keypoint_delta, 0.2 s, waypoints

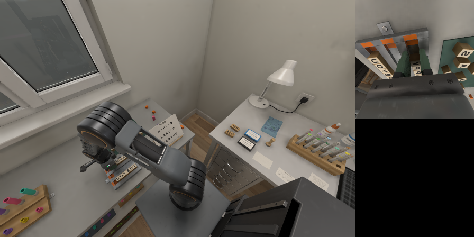R -379 706 262, 3 100 -1, -68 3 73, 23. Base. Camera 742, 0 75 66, 100 0 0

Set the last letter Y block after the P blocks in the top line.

R503503498493500507499498500 B500500500
